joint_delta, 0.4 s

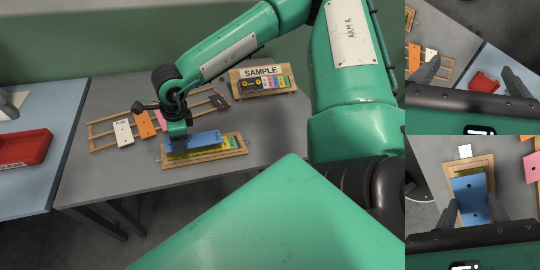R joints 118 42 -123 128 -81 67 10, 439 -171 69, 0 0 -100, 93 -36 -1, 54. L joints 117 40 -84 111 -62 104 -104, 462 153 319, 0 0 -100, 0 100 0, 110. Torso joints 546. Base. Camera 119 -43 512, 53 -36 -77, -56 -83 0

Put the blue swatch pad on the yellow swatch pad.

R493497497500489495511490 B500500500
